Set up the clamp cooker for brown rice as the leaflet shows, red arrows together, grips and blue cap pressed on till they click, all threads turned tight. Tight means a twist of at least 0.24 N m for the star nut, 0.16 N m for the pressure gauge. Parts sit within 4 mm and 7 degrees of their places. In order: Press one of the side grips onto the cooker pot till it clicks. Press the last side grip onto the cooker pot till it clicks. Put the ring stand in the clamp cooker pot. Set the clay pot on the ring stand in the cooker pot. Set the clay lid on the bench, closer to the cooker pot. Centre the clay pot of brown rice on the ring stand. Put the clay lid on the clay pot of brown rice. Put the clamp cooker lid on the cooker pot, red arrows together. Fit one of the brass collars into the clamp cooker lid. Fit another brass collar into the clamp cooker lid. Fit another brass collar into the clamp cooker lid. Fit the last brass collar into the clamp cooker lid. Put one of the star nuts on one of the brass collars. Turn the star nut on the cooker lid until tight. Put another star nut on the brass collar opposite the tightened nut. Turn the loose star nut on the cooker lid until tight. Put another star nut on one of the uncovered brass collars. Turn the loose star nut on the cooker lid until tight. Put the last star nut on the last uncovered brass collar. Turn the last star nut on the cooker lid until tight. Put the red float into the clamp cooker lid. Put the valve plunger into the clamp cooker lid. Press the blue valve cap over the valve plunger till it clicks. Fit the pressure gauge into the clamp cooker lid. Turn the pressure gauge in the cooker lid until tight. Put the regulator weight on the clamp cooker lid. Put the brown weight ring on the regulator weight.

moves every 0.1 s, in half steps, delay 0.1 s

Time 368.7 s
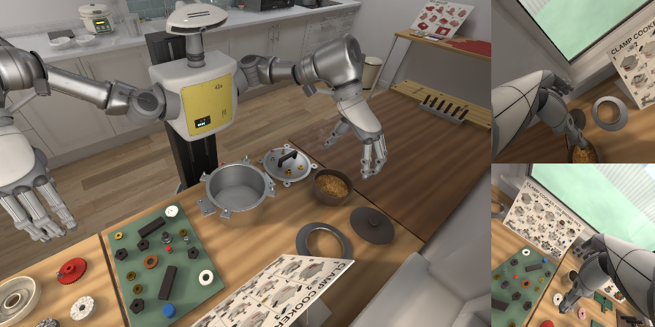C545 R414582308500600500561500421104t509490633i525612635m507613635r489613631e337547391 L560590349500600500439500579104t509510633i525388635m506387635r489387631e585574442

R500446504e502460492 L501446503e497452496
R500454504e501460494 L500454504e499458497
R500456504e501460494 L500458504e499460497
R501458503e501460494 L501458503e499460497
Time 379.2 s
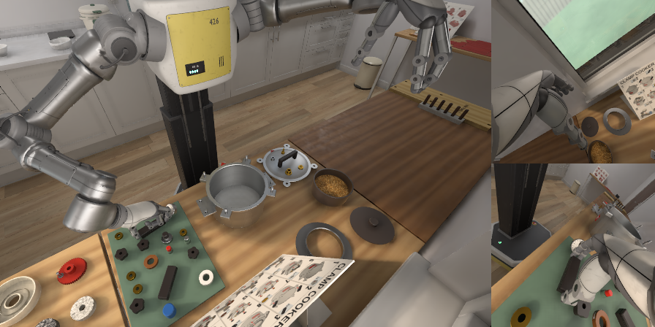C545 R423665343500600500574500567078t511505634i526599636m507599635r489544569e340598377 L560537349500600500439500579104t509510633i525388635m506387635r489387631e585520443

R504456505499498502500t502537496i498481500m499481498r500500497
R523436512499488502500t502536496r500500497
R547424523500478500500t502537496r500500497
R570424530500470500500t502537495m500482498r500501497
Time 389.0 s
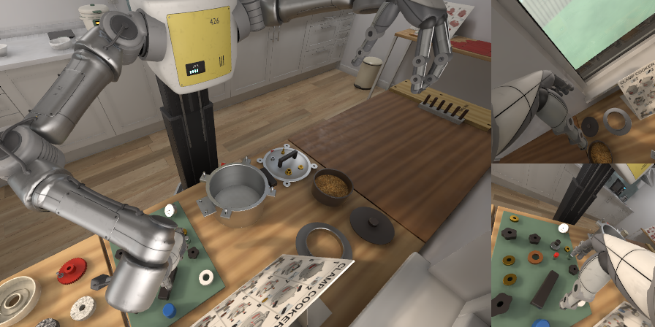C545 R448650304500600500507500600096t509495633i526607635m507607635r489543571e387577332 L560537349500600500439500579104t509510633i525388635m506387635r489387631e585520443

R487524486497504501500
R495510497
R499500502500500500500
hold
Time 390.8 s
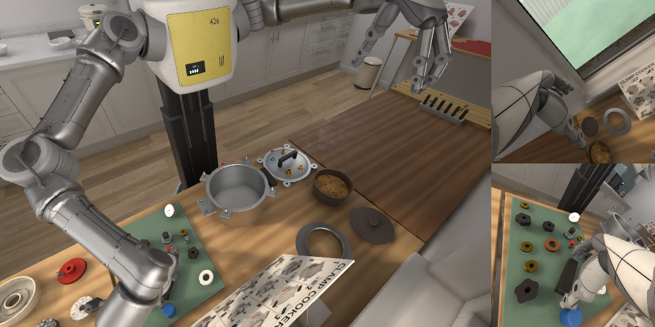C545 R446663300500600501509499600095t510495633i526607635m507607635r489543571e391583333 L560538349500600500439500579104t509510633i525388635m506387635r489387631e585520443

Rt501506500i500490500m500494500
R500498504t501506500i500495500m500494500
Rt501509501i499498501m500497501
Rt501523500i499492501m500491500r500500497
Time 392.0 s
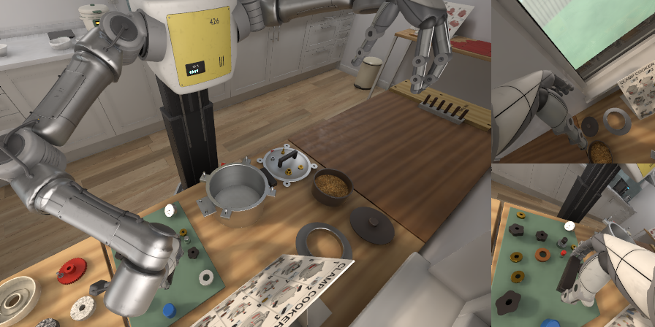C545 R450651311500600499498501600078t511505634i526599636m507599635r489544564e385577332 L560537349500600500439500579104t509510633i525388635m506387635r489387631e585520443

R533460595502470501500t502537495
R533460595502468501500t502537495r500501498e517492493
R534460597503468499500t502537495
R535460596503470499500t502537495r500502499
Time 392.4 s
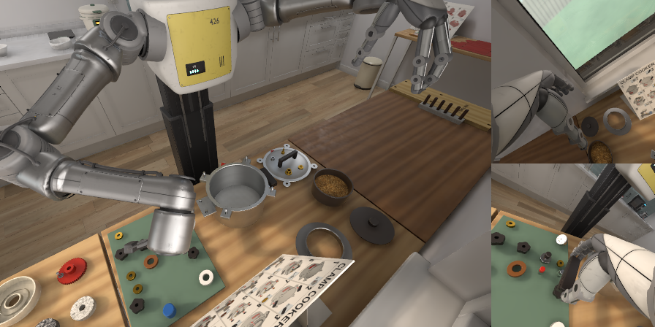C545 R457643330500600499475501597078t511505634i526599636m507599635r489545561e386575331 L560537349500600500439500579104t509510633i525388635m506387635r489387631e585520443

R533462595502470501500t502537495
R533468592502470501500t502537495
R531480582502474501500t502537495
R519504553502484501500t502537495
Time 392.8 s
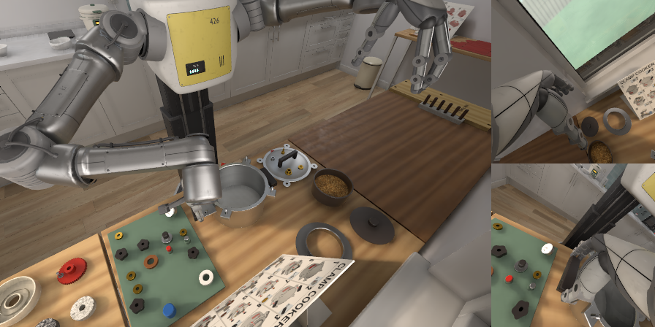C545 R464636349500600499455501589078t511505634i526599636m507599635r489547560e394577330 L560537349500600500439500579104t509510633i525388635m506387635r489387631e585520443

R508524523t502537495
R500522504t502537495
Rt502537495
Rt502537495
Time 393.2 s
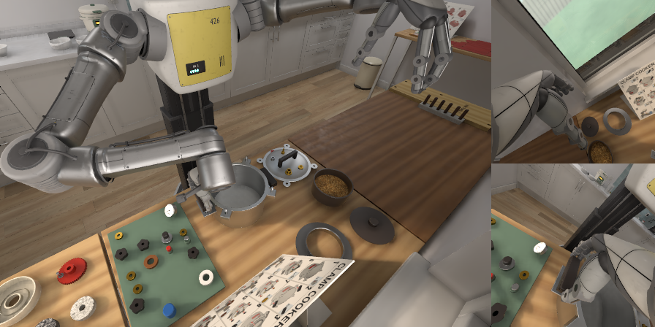C545 R465640353500600500451500587078t511505634i526599636m507599635r489547560e396580330 L560537349500600500439500579104t509510633i525388635m506387635r489387631e585520443

Rt502537495
R500498504t502537495
R504506505t502537495
R506514506t502537495
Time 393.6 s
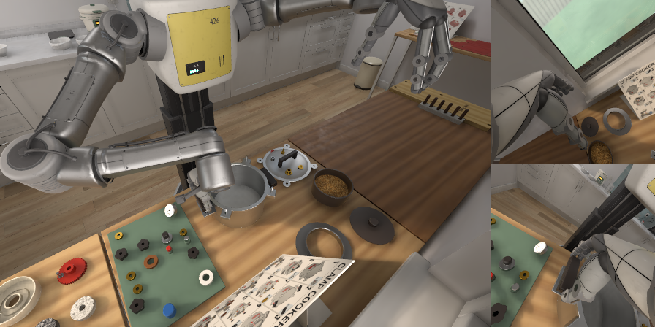C545 R465640353500600500451500587078t511505634i526599636m507599635r489547560e396580331 L560537349500600500439500579104t509510633i525388635m506387635r489387631e585520443

R504518505t502537495
R501520503500502500500t502537495
R499520502t502537495
R499518502t502537495
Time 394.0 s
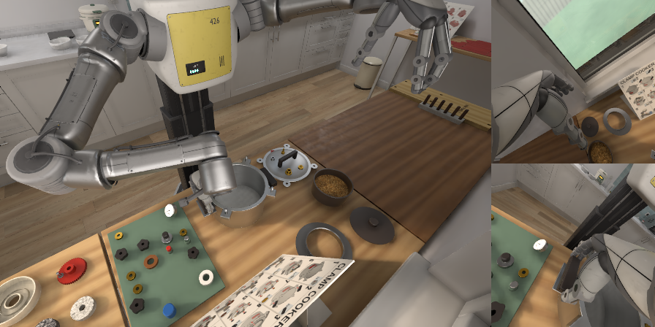C545 R466644353500600500452500588078t511505634i526599636m507599635r489547560e397583331 L561537349500600500439500579104t509510633i525388635m506387635r489387631e585520443

R501512503t502537495
Rt502537495
Rt502537495m500482498
Rt502537495
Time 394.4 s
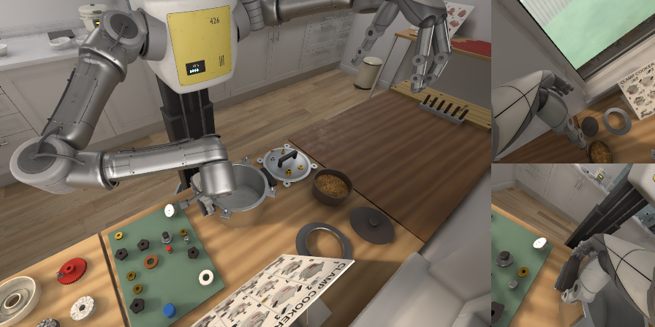C545 R467645354500600500452500588078t511505634i526599636m507599635r489547560e397583332 L561537349500600500439500579104t509510633i525388635m506387635r489387631e585520443

Rt502537495
R500504500t501537495
R503504499t501536496i498482500
R502504501t501534496m499483498
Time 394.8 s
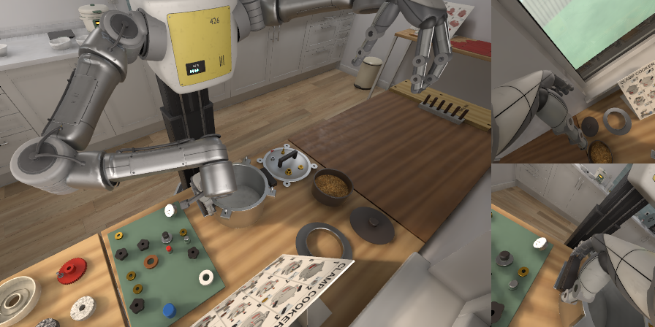C545 R467645354500600500452500588078t511505634i526599636m507599635r489547560e398583332 L560537349500600500439500579104t509510633i525388635m506387635r489387631e585520443

R500504504t501533496i498483500
R499504506t501533496
R496504507t501533496
R493504505t501533496i499484500m500484498
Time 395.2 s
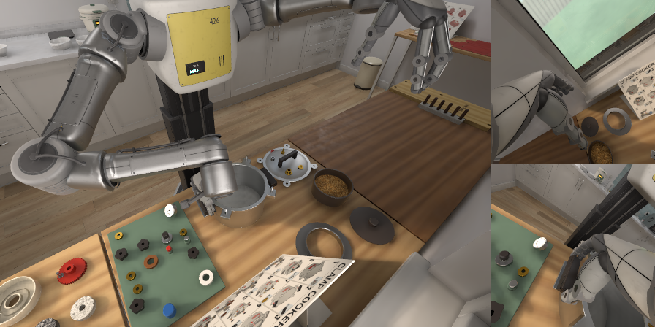C545 R467645354499600500452500588078t511505634i526599635m507599635r489547560e398583332 L560537349500600500439500579104t509510633i525388635m506387635r489387631e585520443

R492502502t501533497i499485500m500485498
R494504499t501533497i499486500m500486498
R496504495t501532497i499487500
R498504495t501531498m500487499
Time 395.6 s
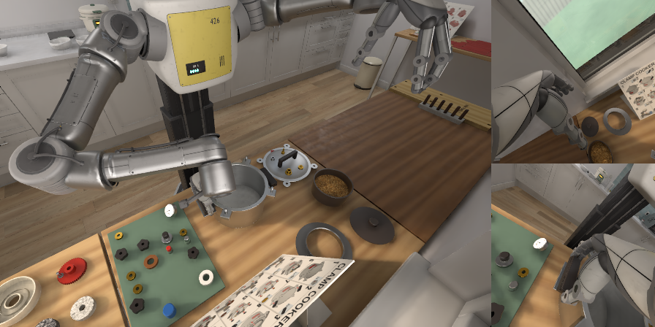C545 R466645354500600500452500588078t511504634i526598635m507598635r489547560e397583332 L561537349500600500439500579104t509510633i525388635m506387635r489387631e585520443

R502504496t501530498
R506500501t500529498
R507496504t500530498
R502496505t501531497i499484500m499484498
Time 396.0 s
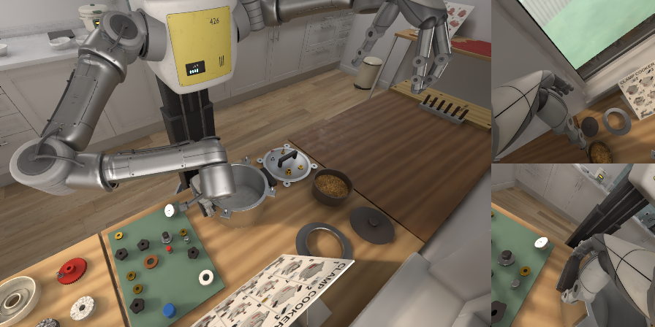C545 R466646353500600500452500588078t511505634i526599635m507599635r489547560e397583332 L560537349500600500439500579104t509510633i525388635m506387635r489387631e585520443

R499498506t501532497
Rt501534496i498483500m499483498
R500500504t501534496
Rt501534496
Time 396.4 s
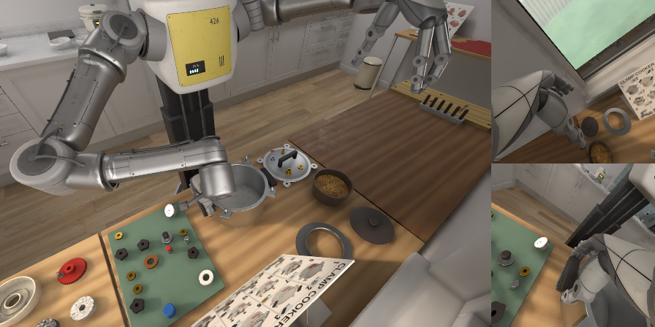C545 R466646353500600500452500588078t511505634i527598635m507599635r489547560e397583332 L560537349500600500439500579104t509510633i525388635m506387635r489387631e585520443

Rt501533496i498484500m499484498
Rt501533496
Rt501533496
Rt501531497i499485500m499485498
R500506504t501530498
R500514504t501529498i499486501m499486499
R502518505t501528498i498487501m499487499
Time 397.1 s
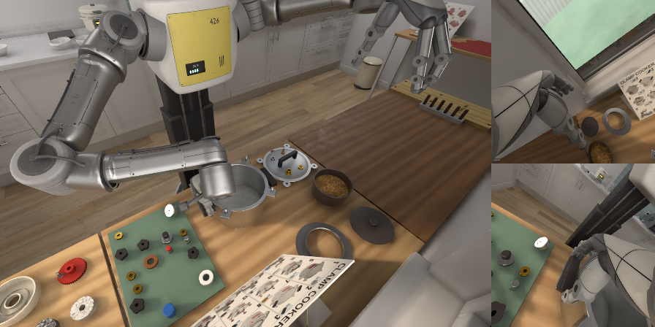C545 R466647353500600500452500588078t511504634i527598635m507599635r489547560e397584332 L560537349500600500439500579104t509510633i525388635m506387635r489387631e585520443

R503518504t501529498
Rt501531497i498485500m499486498
Rt502534497m499485499
R502514505t502534497i498484500
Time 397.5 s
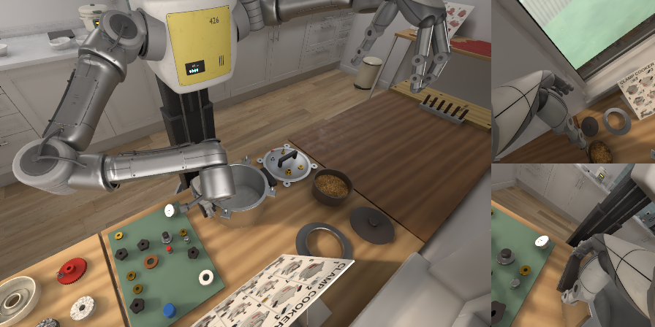C545 R466648353500600500452500588078t511504634i526598635m507599634r489547560e397585332 L560537349500600500439500579104t509510633i525388635m506387635r489387631e585520443

Rt502533497
R502510505t502532497i498485500
R502502505t502532497
R502492505t502531497
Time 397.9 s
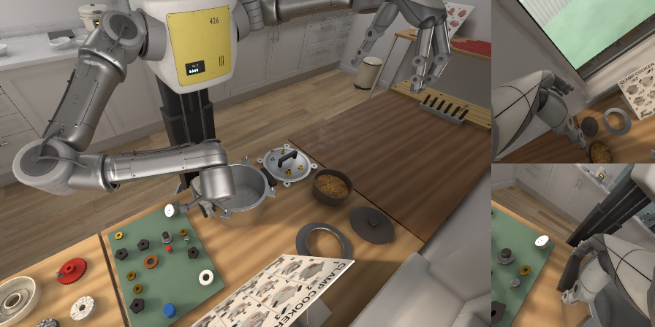C545 R466648353500600500452500588078t511504634i526598635m507599634r489547560e397585332 L560537349500600500439500579104t509510633i525388635m506387635r489387631e585520443

R502492505t502531497i498486500m499486499
Rt502531497
Rt502531497
Rt502531497
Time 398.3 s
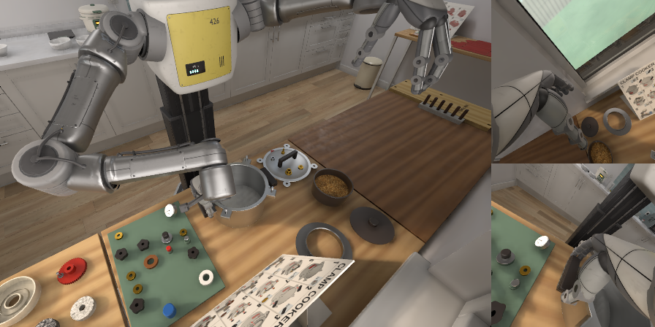C545 R466648353500600500452500588078t511505634i526598635m507599635r489547560e397584332 L560537349500600500439500579104t509510633i525388635m506387635r489387631e585520443

Rt501524499i499489501m500489500
R503498504t500508500i500496500m500496500
R501502503t500499500i500501500m500501500
hold
Rt500499500i500501500m500501500
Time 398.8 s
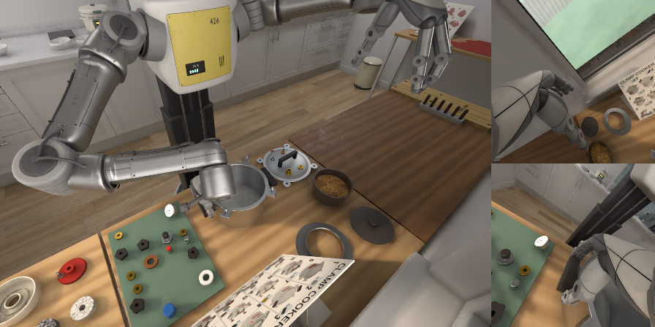C545 R466648353500600500452500588081t511503634i526600635m507600635r489547560e397584332 L560537349500600500439500579104t509510633i525388635m506387635r489387631e585520443

hold
Rt500498500i500503500m500503500
Rt499493500i499506500m500506500r500499503
Rt499493500i499506500m500507500r500499506
Rt499496500m500504500r500499506
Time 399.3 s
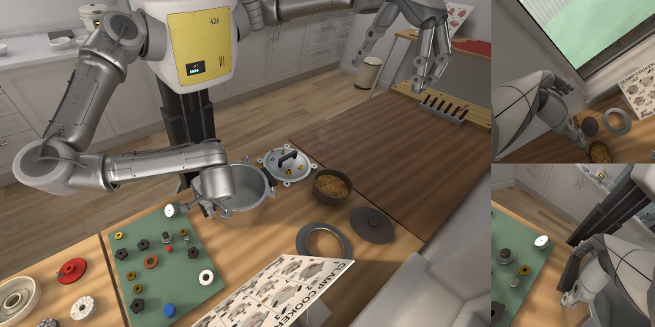C545 R466648353500600500452500588091t510497634i526605635m507605635r489546562e397585332 L561537349500600500439500579104t509510633i525388635m506387635r489387631e585520443

R499500502i500499500m499500500r500500504
Rt500501500i500499500r500499503
Rr500499504
Rr500499504
Rr500499505
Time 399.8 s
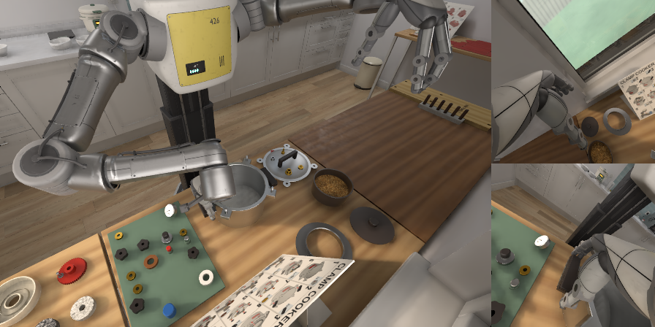C545 R466648353500600500452500588094t510496634i526606635m506607635r489544569e397585332 L560537349500600500439500579104t509510633i525388635m506387635r489387631e585520443

R498490504r500499505
R498472504
R499446502r499500500
R501426503r500500498e503452481
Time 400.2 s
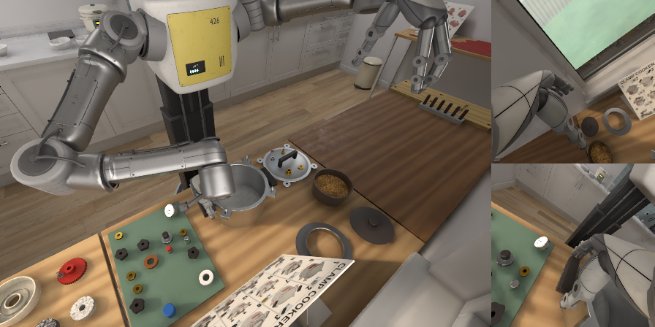C545 R466645353500600500452500588094t510496634i526606635m506607635r489543574e396582331 L560537349500600500439500579104t509510633i525388635m506387635r489387631e585520443

R501424503r500500497e506434476
R501438503e509440480
R499460502
R499480502
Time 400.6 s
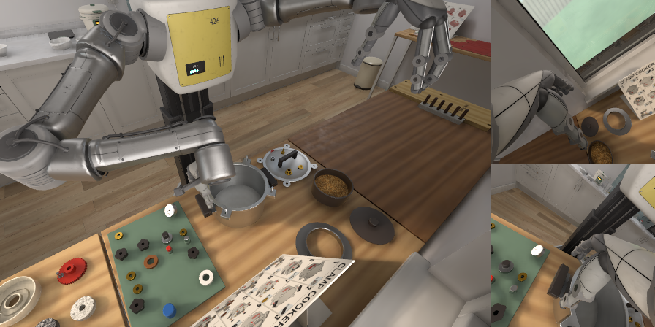C545 R466631353500600499452501588094t510496633i526606635m506607635r489543571e396570327 L560537349500600500439500579104t509510633i525388635m506387635r489387631e585520443

R499494502
hold
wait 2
Rt500498500i500502500m500501500r500499505
Rt499496500i499504500m500503500r499502528
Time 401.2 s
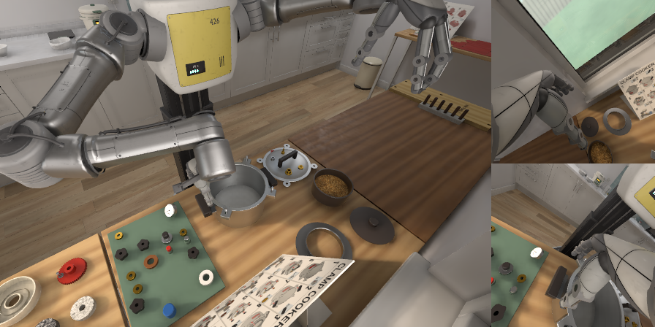C545 R466630353500600500452500588094t510496633i526606635m506607635r489543571e396570327 L560537349500600500439500579104t509510633i525388635m506387635r489387631e585520443

Rt499495500m500505501r498523552
Rt499496500i499503500m500505501r498562553
Ri500502500m500503500r500562532
Rr501542508
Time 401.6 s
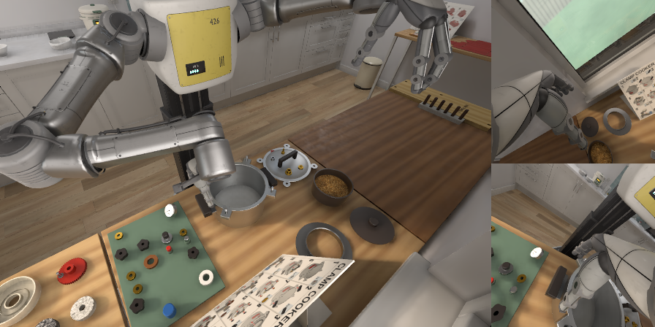C545 R466630353500600500452500588104t509490633i525611635m507612636r487581631e396570327 L560537349500600500439500579104t509510633i525388635m506387635r489387631e585520443

Rr501520498
hold
Ri500501500 Lt500501500i500498500
Lt499508497i500490495m500494497r500498499
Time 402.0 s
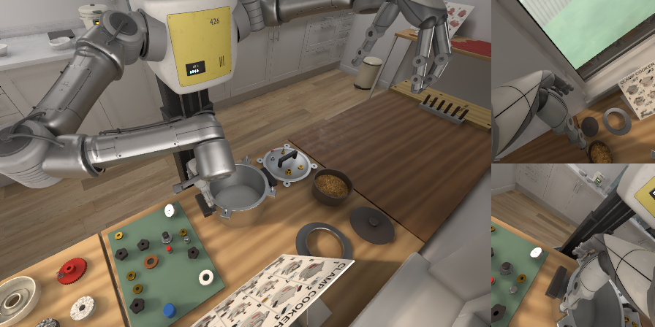C545 R466630353500600500452500588104t509490633i525612635m507612635r488613631e396570327 L560537349500600500439500579104t509510633i525387635m506387635r489387631e585520443

Lt498518491i500481489m500487492r500489494
Lt497524486i500475481m500479485r500479486
Lt498522485i500480483m500479484r500478484
Li500489489m500482485r500481484
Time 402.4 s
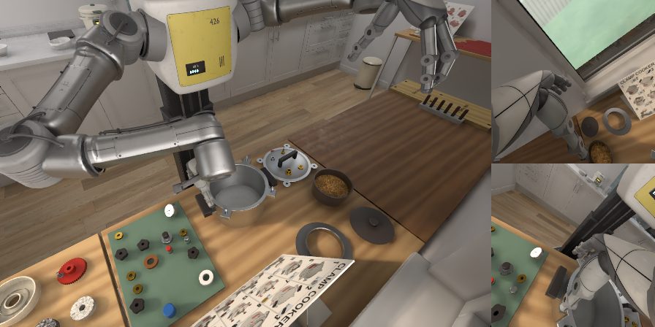C545 R466630353500600500452500588104t509490633i525612635m507612635r488613631e396570327 L560537349500600500439500579104t507526626i525367622m507371624r489372622e585520443

Li500494493m500491491r500490490
Lt500503496m500495495r500494494
hold
hold
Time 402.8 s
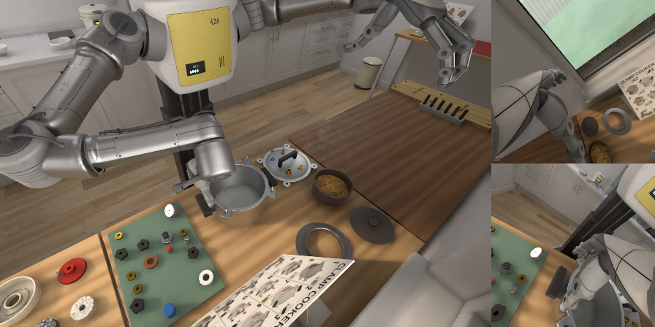C545 R466630353500600500452500588104t509490633i525612635m507612635r488613631e396570327 L560537349500600500439500579104t506539615i525358612m507357612r489357609e585520443

R496488498500506500500 L500510500500502500500t500499501i500504504m500504504r500505504
R492480494500512500500t501504501i500497501m500498500r501498500 L500528496500506500500t501495503i500507507m500508507r500508508
R487478486500522500500t501506501i500494501m500495500r501495500 L500558491498510499500t501492507i500510510m500510510r500511510
R481482481500532500500m500495500r500495500 L499582488498512499500t501489510i500511510m500511510r500511509
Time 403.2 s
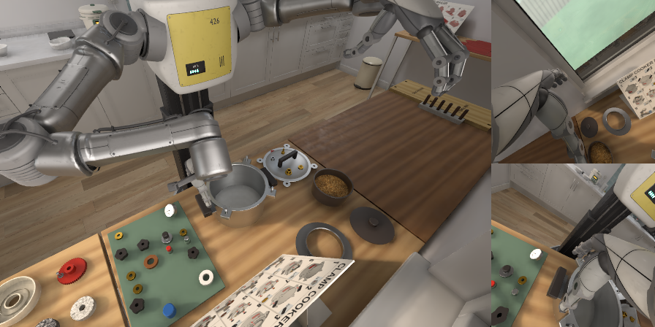C545 R464627352500600500460500591100t509494634i525609636m506610635r489611631e393568327 L561543348500600500442500581104t506535618i525364618m507364619r489364616e586524443

R478486477500536500500t500504500i500499500m500499500r500495500 L500600487498514499500i500501501m500501500r500505504
R476488476500538500500t500513501i500495501m500497500 L499606486500514500500t499488507i500507503m500504501r500504503
R476488476500538500500t500499500i500501500m500499500r500499500 L499608486499514502500t500501500i500503502m500503502e511566506
R475486475500538500500t500506501i500496501m500496501 L500610487497516501500t500498501i500501501m500500501
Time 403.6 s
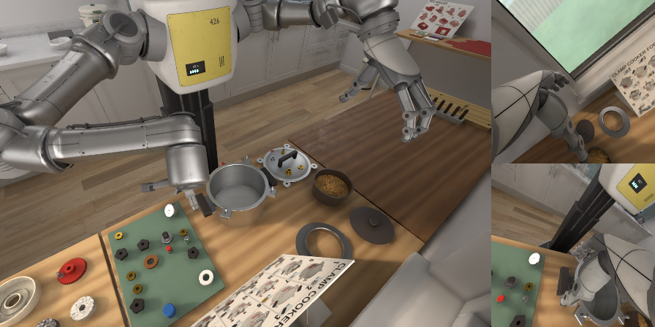C545 R460624346500600500486500599087t511503635i525605636m506606635r489607631e382564329 L560565344500600500451500587104t507524627i525372624m507370623r489371621e589537443

R475486478500538500500t499493499i500502499m500499500 L502608488498516499500t498492503i500505502m500502500
R475486478498538499500m500501500 L501608485498514499500t500503498i500500501m500501501
R476488476498538499500i500502499m500501500 L501608485497514501500t499502499i500499500m500500501
R476488476500538500500m500501500 L501608485497514501500t498494502i500503502m500502502e496564503
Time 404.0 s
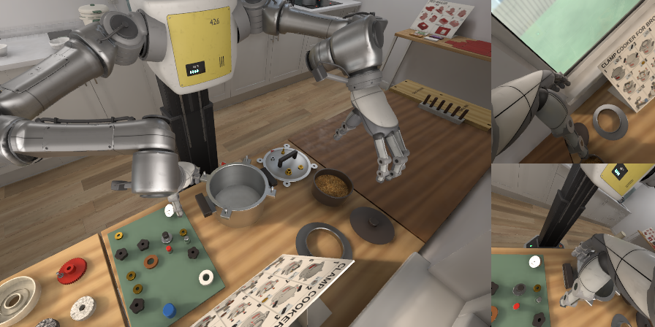C545 R455622341500600499514501599094t510496634i525606636m506606635r489607631e371558333 L561588340501600499461501592104t507525627i525372625m507371624r489372622e589551444

R478488477500538500500 L501608485497514501500t500502499i500500501m500500501
R478488477500538500500 L501608485498514499500t499500500i500503501m500501500
R476488476500538500500 L500608487498514499500t498493502i500506502m500504501
R476488476501538498500e460466520 L500606487496514500500t500502498i500499499m500501500
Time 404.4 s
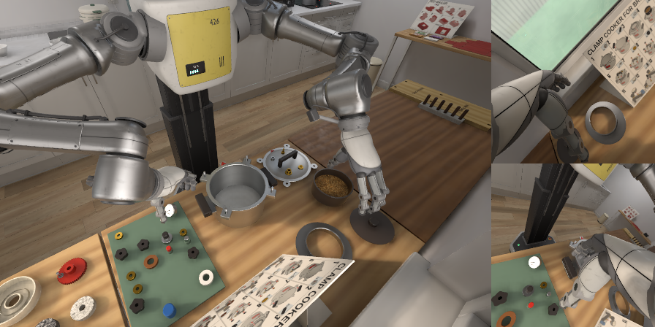C545 R450620335499600500540500591094t510496634i525606636m506606636r489607631e362553337 L561611336501600499470501596104t507522628i525376627m507372625r489372622e587564444

R478486477499538497500 L501608485496514500500t499498501i500501501m500501501e481560497
R478486477498538499500 L503608486497514501500t498494502i500503501m500502501
R477486479500538500500 L503606486497514501500t500504498i500498499m500499500
R475488478500538500500 L503608486497514501500
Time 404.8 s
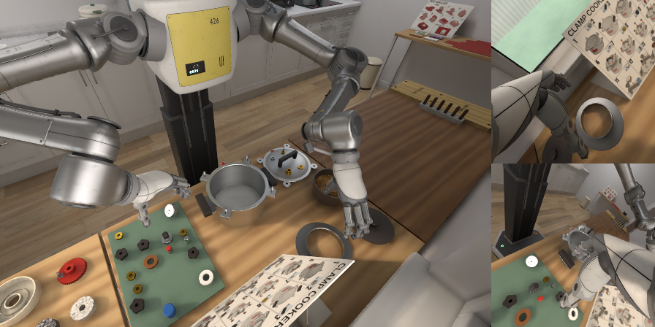C545 R445618330500600500564500577094t510496634i525606636m506606636r489607631e355545342 L561634333500600498481502598104t508518630i525378627m507375626r489372622e583576444

R476488476500538500500 L501602485496514498500
R476488476498538499500 L500594487496512498500i500498499e468544483
R476486476498538499500 L502574492497508501500
R478486477498538499500 L504550497497504501500
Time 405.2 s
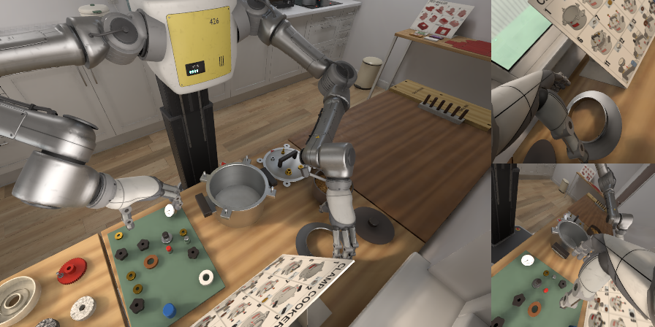C545 R441616325500600500581500559094t510496634i525606636m506606636r489607631e350539346 L561652330501600497489503599104t507526626i525373625m507372626r489372622e579584442

R478486477500538500500 L502524501
R477488479500538500500
R475488478500538500500
R476488476498538499500
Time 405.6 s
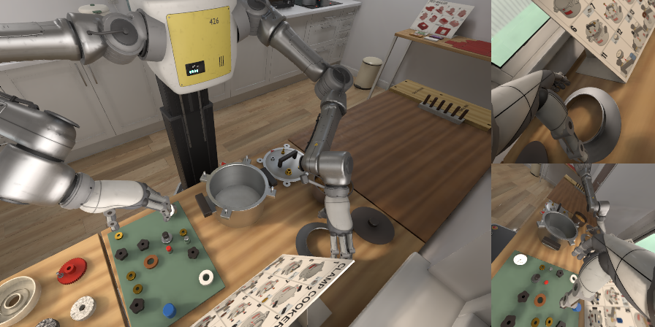C545 R435613319500600500595500531094t510496634i525606636m506606636r489607631e345530353 L561657329500600496490504599104t507526626i525373625m507372626r489372622e576587441

R478488477498536499500
R481492481500534500500
R486500488500526500500
R490508493497516501500
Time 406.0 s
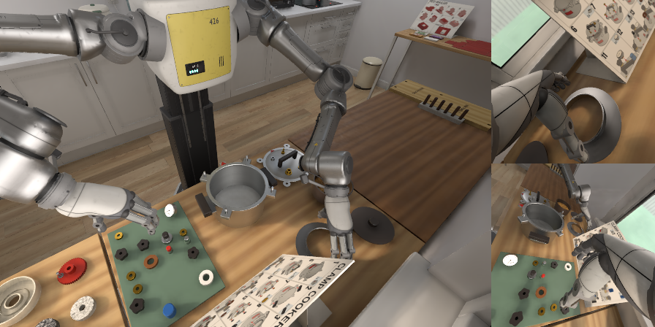C545 R432612314500600501600500507094t510496634i525606636m506606636r489607631e343525356 L561657329500600496490504599104t507526626i525373625m507372626r489372622e576588441

R495508497
hold
R500498504500500500500
hold
L501502503
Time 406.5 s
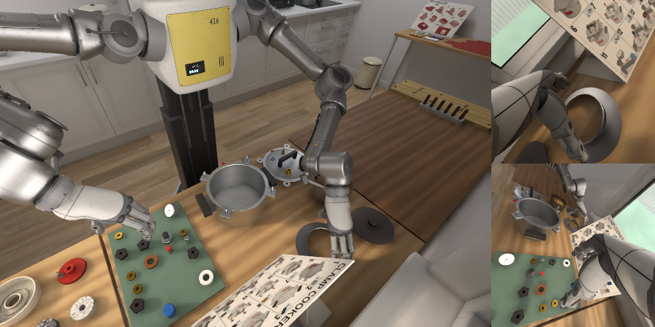C545 R431613314500600500600500504094t510496634i525606636m506606636r489607631e342524357 L561657329500600496490504599104t507526626i525373625m507372626r489372622e576588441

R501498503 L499520502
L498540499t500498500i500501501m500501501r500501501
L497550501t501495501i500504503m500504503r500504503
L499546502t500494502i500503501m500502500
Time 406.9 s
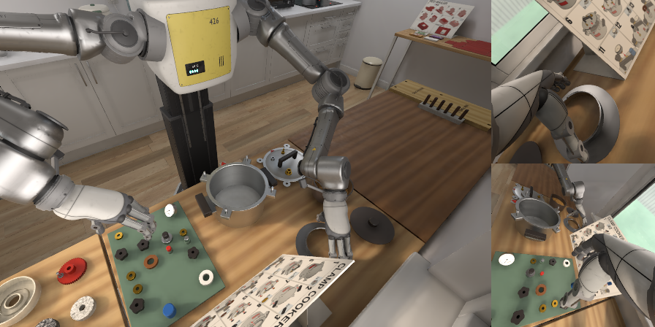C545 R431613313500600500600500505094t510496634i525606636m506606636r489607631e342525357 L561664329500600497490503599104t507523626i525374626m507374627r489373623e573591440

L498528504t500499500i500501500m500501500r500501501
L501508503t500499501i500499500m500499500r500501501
Lt500490503i500505502m500503501
Lt500499500i500499500m500500501r500502501
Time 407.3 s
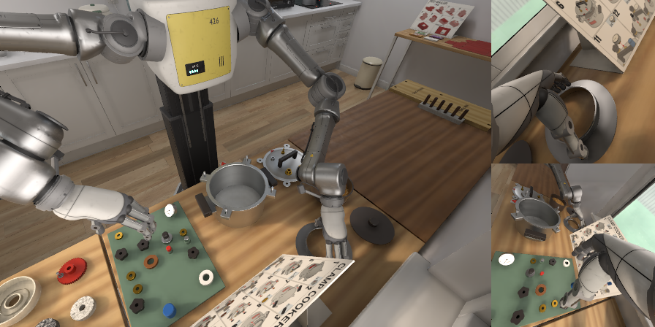C545 R431613314500600500600500505094t510496634i525606636m506606636r489607631e342524357 L561668329500600496490504599104t508519628i525376627m507375627r489375625e571594440

Lt500498501i500502501m500503502r500505503
Lt500497502i500503503m500505504r500508505
Lt501492505i500508506m500509506r500510506
Lt501491505i500510507m500511506r500505503
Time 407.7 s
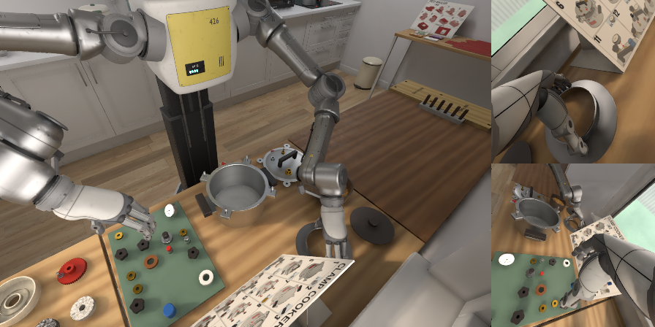C545 R431613313500600500600500505094t510496634i525606636m506606636r489607631e342525357 L561668329500600496490504599104t508516630i525380631m507381631r489383630e572594440

Lt499503498i500507503m500504501
Lt499496500i500504500m500500498
Lt499484503i499509501m500502498r500502500
Lt499474505i499511501m500504500
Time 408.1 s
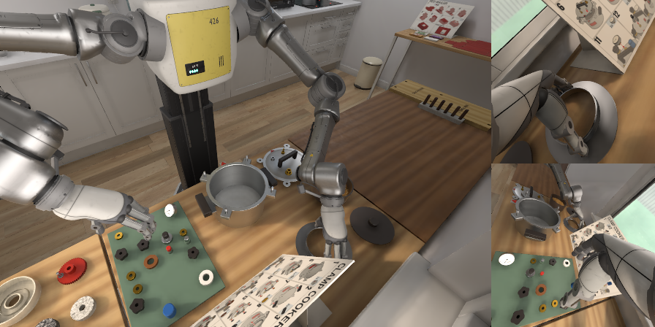C545 R431614313500600500600500505094t510496634i525606636m506606636r489607631e342525357 L561668328500600496490504599104t508516630i525385633m506383632r489385631e572594440

Lt499477505m500506501r500502500
Lt500473503i499515504m500511503r500504501
Lt500474503i499515505m500512504
Lt499474503
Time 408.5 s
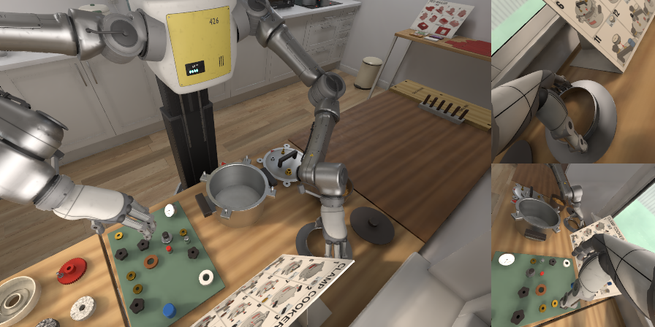C545 R431613314500600500600500505094t510496634i525606636m506606636r489607631e342525357 L561668329500600497490503599104t509513631i525384633m506383632r489385630e572593440

L501498503t499476503i499517505r500505501
L501482503t499476502m500513502
L498458504t499477502
L489430508500502500500t499477502
